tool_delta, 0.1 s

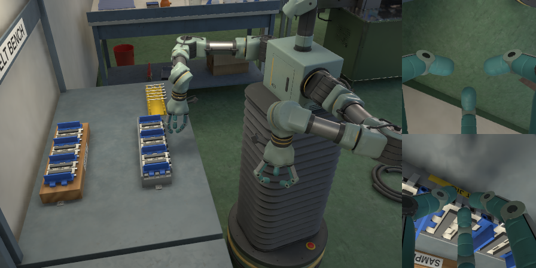R -114 846 1225, -13 99 -3, 18 -1 -98, 18, tips 0 -24 147, 7 4 147, -19 4 150. L 221 751 802, 0 100 0, 26 1 97, 36, tips 0 26 132, 23 -13 132, -22 -13 132. Base. Camera 942, -1 58 81, 100 1 0

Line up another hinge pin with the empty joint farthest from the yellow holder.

R497420505501507500499t500500500i500500500m500500500 L501501500500500500499t500501500i500500500m500500500 B500500500
